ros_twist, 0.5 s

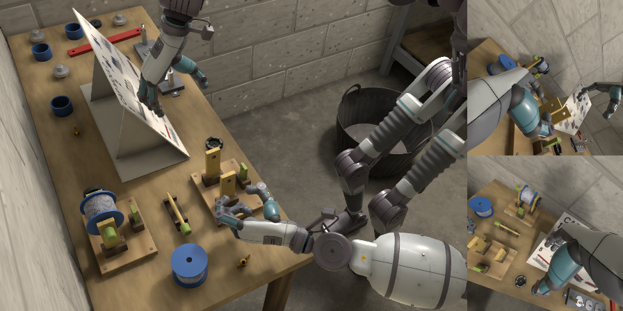R 726 -160 223, -36 2 -93, 93 -6 -36, 100, tips 22 -2 153, 30 120 155, 6 118 154. L 695 70 102, 1 -100 -3, -100 -1 2, 24, tips 25 -27 133, 25 -89 134, 9 -54 92. Base. Camera 996 577 933, -32 -56 -76, -89 46 3

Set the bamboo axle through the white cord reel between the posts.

right_twist: {linear: {x: 0.047, y: 0.115, z: 0.016}, angular: {x: -0.01, y: -0.15, z: -0.11}}
right_gripper: {position: 0.096}
right_thumb: {thumb_x: 0.000, thumb_y: 0.002, thumb_z: 0.000}
right_index: {index_x: -0.001, index_y: -0.005, index_z: 0.000}
right_middle: {middle_x: 0.000, middle_y: -0.003, middle_z: 0.000}
left_twist: {linear: {x: -0.055, y: 0.058, z: 0.054}, angular: {x: 0.37, y: 0.00, z: -0.01}}
left_gripper: {position: 0.024}
left_thumb: {thumb_x: 0.000, thumb_y: 0.000, thumb_z: 0.000}
left_index: {index_x: 0.000, index_y: 0.000, index_z: 0.000}
left_middle: {middle_x: 0.000, middle_y: 0.000, middle_z: 0.000}
cmd_vel: {linear: {x: 0.000, y: 0.000}, angular: {z: 0.000}}
